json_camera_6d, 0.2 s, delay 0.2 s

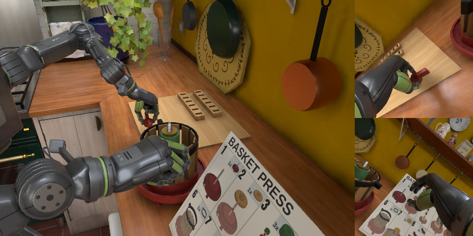R -8 102 499, 55 49 68, 65 -76 2, 23, tips 15 28 125, 24 65 126, 6 66 126, -10 40 66, -22 39 59. L -107 9 989, 1 86 51, -96 14 -23, 12, tips 15 -26 125, 15 -63 126, 6 -44 67, -10 -40 59, -21 -40 54. Base. Camera 1502, -1 -86 -51
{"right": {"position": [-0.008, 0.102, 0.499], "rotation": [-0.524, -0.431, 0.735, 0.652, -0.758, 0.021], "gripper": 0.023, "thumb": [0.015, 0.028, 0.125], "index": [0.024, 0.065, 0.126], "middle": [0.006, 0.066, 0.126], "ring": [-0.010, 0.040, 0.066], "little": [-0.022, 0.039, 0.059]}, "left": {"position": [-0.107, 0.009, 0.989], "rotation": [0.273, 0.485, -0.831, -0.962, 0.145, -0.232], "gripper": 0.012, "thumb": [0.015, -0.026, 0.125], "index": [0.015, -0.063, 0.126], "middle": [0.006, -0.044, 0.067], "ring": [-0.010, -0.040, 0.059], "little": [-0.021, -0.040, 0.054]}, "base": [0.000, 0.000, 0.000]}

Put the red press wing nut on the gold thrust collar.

{"right": {"position": [-0.008, 0.103, 0.498], "rotation": [-0.524, -0.431, 0.734, 0.652, -0.758, 0.020], "gripper": 0.023, "thumb": [0.015, 0.028, 0.125], "index": [0.024, 0.066, 0.126], "middle": [0.006, 0.066, 0.126], "ring": [-0.010, 0.040, 0.066], "little": [-0.022, 0.039, 0.060]}, "left": {"position": [-0.086, -0.053, 0.883], "rotation": [0.420, 0.458, -0.784, -0.908, 0.220, -0.358], "gripper": 0.000, "thumb": [0.016, -0.044, 0.120], "index": [0.018, -0.046, 0.120], "middle": [0.006, -0.044, 0.064], "ring": [-0.010, -0.041, 0.057], "little": [-0.021, -0.041, 0.051]}, "base": [0.000, 0.000, -0.001]}
